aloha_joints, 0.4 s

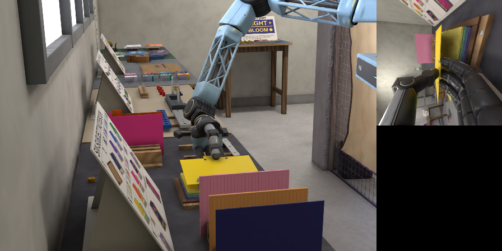R joints 27 76 36 98 41 54 33, 633 262 77, -24 94 -26, 5 -25 -97, 0, tips 0 -11 175, 30 8 177, 0 8 178, -30 8 177. Torso joints 588. Camera 561 1594 526, 11 -96 -26, -99 -10 -2
[0.478, 1.323, 0.625, 1.707, 0.719, 0.946, 0.575, 0.00, 0.000, -0.011, 0.175, 0.030, 0.008, 0.177, 0.000, 0.008, 0.178, -0.030, 0.008, 0.177, 0.588]

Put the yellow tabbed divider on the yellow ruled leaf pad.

[0.477, 1.327, 0.623, 1.703, 0.718, 0.947, 0.574, 0.00, 0.000, 0.004, 0.167, 0.030, 0.000, 0.174, 0.000, -0.001, 0.174, -0.030, 0.001, 0.174, 0.588]
